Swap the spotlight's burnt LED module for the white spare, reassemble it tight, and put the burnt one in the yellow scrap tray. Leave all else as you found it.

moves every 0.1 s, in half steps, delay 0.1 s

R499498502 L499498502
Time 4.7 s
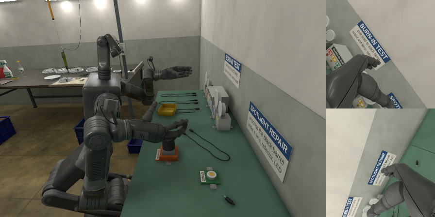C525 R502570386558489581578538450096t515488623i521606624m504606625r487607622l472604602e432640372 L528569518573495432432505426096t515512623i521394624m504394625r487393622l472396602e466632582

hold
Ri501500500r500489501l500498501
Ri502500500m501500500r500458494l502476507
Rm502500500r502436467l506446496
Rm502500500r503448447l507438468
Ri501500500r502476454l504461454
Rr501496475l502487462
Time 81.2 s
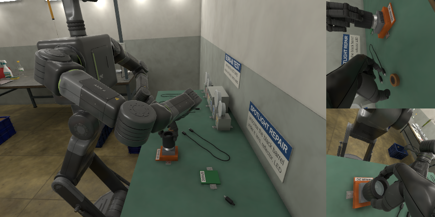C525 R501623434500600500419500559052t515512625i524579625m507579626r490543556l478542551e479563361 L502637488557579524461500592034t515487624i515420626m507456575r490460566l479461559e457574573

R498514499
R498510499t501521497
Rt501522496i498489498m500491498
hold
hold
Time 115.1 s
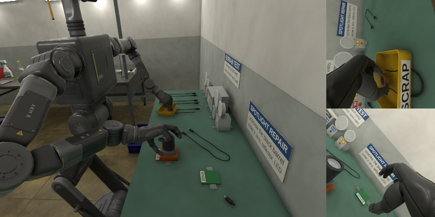C525 R501610401562579501574442535080t515500624i524594625m506595626r490540566l479540559e415567325 L506643554547584527450500586021t515479624i515431625m507455562r490458556l478458551e440537591

hold
Lt501491498i501508498r500499500
Lt500497500i500502500r500499500
Lt500501500i500499500r500501500
Lt500502500i500499500r500501500
Lt500502500i500498500
Lt500502500i500498500
Lt500505500i500493500m500501502r500500502l500501501
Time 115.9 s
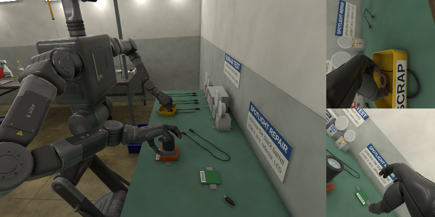C525 R501610401562579501574442535080t515500624i524594625m506595626r490540566l479540559e415567325 L506645554547584528450500586024t515481625i515429626m507455562r490458556l478458551e441539591

Lt500504500m500501506l500501504
Lr500501506l500501503
Lm500500506r500501504l501501505
Lm499500506
Lm499500506r500500502l500500503
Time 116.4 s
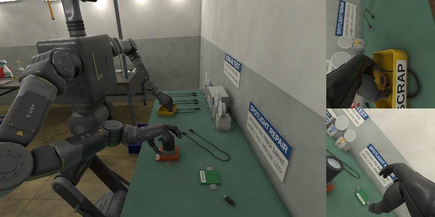C525 R501610401562579501574442535080t515500624i524594625m506595626r490540566l479540559e415567325 L506645554547584528450500586031t515485625i515422626m507456568r490459561l478460555e441539591

L502498496r500500502l500500502
Lt500499500m500500502r500500502
Lr500500502
Lr500500502l501500501
Lr500500502
hold
L500488500l500501501
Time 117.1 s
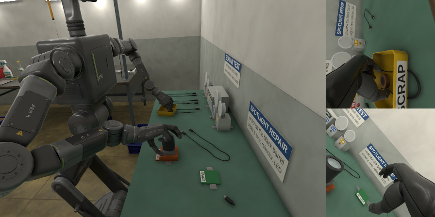C525 R501610401562579501574442535080t515500624i524594625m506595626r490540566l479540559e415567325 L506645553547584528450500586030t515485625i515422626m506456574r490459565l479460559e441539590

L500470500
L502444501
L500422500
L493408506e462426503
L481406513e452416499
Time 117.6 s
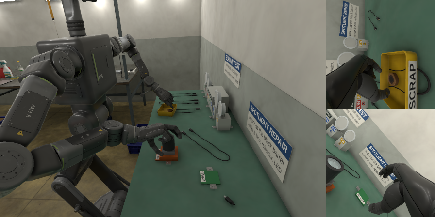C525 R501610401562579501574442535080t515500624i524594625m506595626r490540566l479540559e415567325 L506635554547584528450500586030t515485625i515422626m506456574r490459566l478461560e438531591

L472426523e450430495
L468456527
L476482520
hold
L499500502
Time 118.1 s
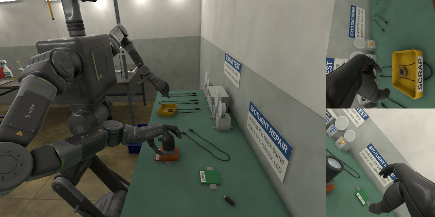C525 R501610401562579501574442535080t515500624i524594625m506595626r490540566l479540559e415566325 L499620559547584528450500586030t515485625i515422626m506456574r490459566l478461560e427516591

hold
hold
hold
hold
hold
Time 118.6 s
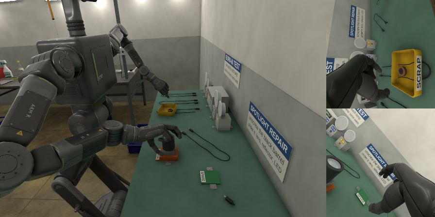C525 R501610401562579501574442535080t515500624i524594625m506595626r490540566l479540559e415566325 L499620559547584528450500586030t515485625i515422626m506456574r490459566l478461560e427516591

hold
hold
hold
hold
hold
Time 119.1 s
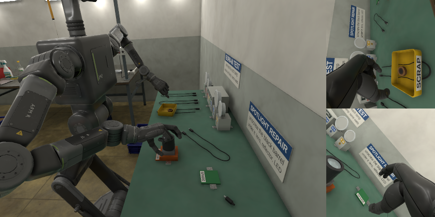C525 R501610401562579501574442535080t515500624i524594625m506595626r490540566l479540559e415566325 L499620559547584528450500586030t515485625i515422626m506456574r490459566l478461560e427516591

done
